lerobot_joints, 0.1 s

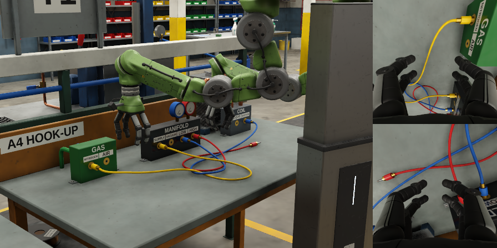R joints -30 10 46 53 124 145 70, 492 52 104, -5 0 -100, 11 99 0, 29, tips 18 -23 146, 18 22 146, -18 23 147, -18 -22 146. L joints 49 -20 86 46 120 147 -94, 345 507 156, 0 -1 -100, 97 26 0, 79, tips 18 48 147, 18 -47 147, -18 -48 147, -18 48 147. Torso joints 734. Base. Camera -1124 1128 609, 84 -48 -25, -49 -87 0
{"right_j1.pos": -30.4, "right_j2.pos": 10.1, "right_j3.pos": 45.9, "right_j4.pos": 53.0, "right_j5.pos": 124.1, "right_j6.pos": 144.5, "right_j7.pos": 69.8, "right_grip.pos": 23, "right_thumb_x.pos": 18.4, "right_thumb_y.pos": -22.7, "right_thumb_z.pos": 146.5, "right_index_x.pos": 18.4, "right_index_y.pos": 22.5, "right_index_z.pos": 146.5, "right_middle_x.pos": -18.4, "right_middle_y.pos": 23.3, "right_middle_z.pos": 146.9, "right_ring_x.pos": -18.4, "right_ring_y.pos": -22.5, "right_ring_z.pos": 146.1, "left_j1.pos": 49.5, "left_j2.pos": -20.2, "left_j3.pos": 86.2, "left_j4.pos": 46.1, "left_j5.pos": 120.5, "left_j6.pos": 147.3, "left_j7.pos": -94.0, "left_grip.pos": 63, "left_thumb_x.pos": 18.4, "left_thumb_y.pos": 47.6, "left_thumb_z.pos": 146.6, "left_index_x.pos": 18.4, "left_index_y.pos": -47.3, "left_index_z.pos": 146.7, "left_middle_x.pos": -18.4, "left_middle_y.pos": -47.7, "left_middle_z.pos": 146.8, "left_ring_x.pos": -18.4, "left_ring_y.pos": 47.6, "left_ring_z.pos": 146.7, "t1.pos": 734.4, "forward.pos": 0.0, "left.pos": 0.0, "turn_left.pos": 0.0}

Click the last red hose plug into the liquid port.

{"right_j1.pos": -25.1, "right_j2.pos": 1.6, "right_j3.pos": 49.2, "right_j4.pos": 60.4, "right_j5.pos": 119.3, "right_j6.pos": 150.1, "right_j7.pos": 84.4, "right_grip.pos": 23, "right_thumb_x.pos": 18.4, "right_thumb_y.pos": -23.2, "right_thumb_z.pos": 147.1, "right_index_x.pos": 18.4, "right_index_y.pos": 22.4, "right_index_z.pos": 147.2, "right_middle_x.pos": -18.4, "right_middle_y.pos": 24.0, "right_middle_z.pos": 147.0, "right_ring_x.pos": -18.4, "right_ring_y.pos": -22.8, "right_ring_z.pos": 145.7, "left_j1.pos": 49.5, "left_j2.pos": -19.8, "left_j3.pos": 85.1, "left_j4.pos": 46.9, "left_j5.pos": 120.5, "left_j6.pos": 147.2, "left_j7.pos": -93.9, "left_grip.pos": 63, "left_thumb_x.pos": 18.4, "left_thumb_y.pos": 47.8, "left_thumb_z.pos": 146.6, "left_index_x.pos": 18.4, "left_index_y.pos": -47.7, "left_index_z.pos": 146.7, "left_middle_x.pos": -18.4, "left_middle_y.pos": -48.1, "left_middle_z.pos": 146.8, "left_ring_x.pos": -18.4, "left_ring_y.pos": 47.7, "left_ring_z.pos": 146.5, "t1.pos": 736.8, "forward.pos": 0.1, "left.pos": 0.0, "turn_left.pos": 0.0}
